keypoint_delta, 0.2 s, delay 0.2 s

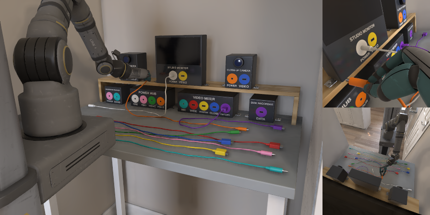R -70 204 1149, 22 51 83, 97 0 -26, 0, tips 13 31 104, 14 47 106, 6 37 55. Base. Camera 363, -1 28 96, 100 3 0

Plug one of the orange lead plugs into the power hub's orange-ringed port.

R503588522542516477539515468t500506498i501495499m500500501 B500500500
